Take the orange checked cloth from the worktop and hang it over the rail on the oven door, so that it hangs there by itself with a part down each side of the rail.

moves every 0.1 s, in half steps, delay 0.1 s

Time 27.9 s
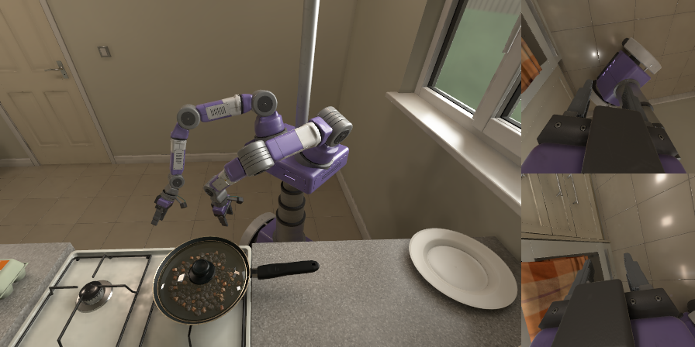C537 R373731462453580462503544590057e424616505 L459726459512598515527483595057e496615420

done
